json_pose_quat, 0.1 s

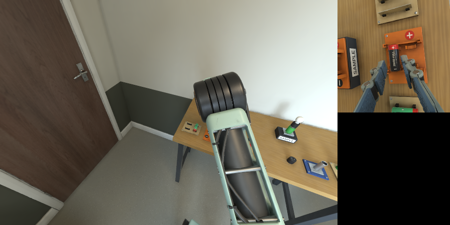R 607 220 88, 30 -29 -91, -93 -28 -23, 33. Base. Camera -10 179 699, 63 39 -67, 53 -85 0
{"arm": {"position": [0.607, 0.220, 0.088], "rotation": [0.020, 0.770, -0.601, 0.213], "gripper": 0.033}, "base": [0.000, 0.000, 0.000]}

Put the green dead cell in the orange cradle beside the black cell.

{"arm": {"position": [0.604, 0.235, 0.093], "rotation": [0.015, 0.819, -0.533, 0.213]}}
